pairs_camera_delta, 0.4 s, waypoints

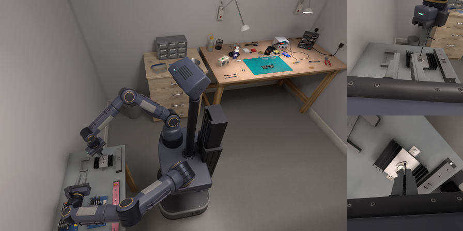R -482 256 1188, 1 66 75, 56 -63 54, 2. L -522 349 1034, -17 -55 82, 98 -14 12, 20. Base. Camera 1150, 0 -66 -75

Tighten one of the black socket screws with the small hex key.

R: position x=+2 y=+0 z=+1 rotation rx=+0.3 ry=+38.1 rz=+43.8 grip=-2 | L: position x=+0 y=+0 z=+0 | base forward=+0 left=+0 turn_left=+0.0
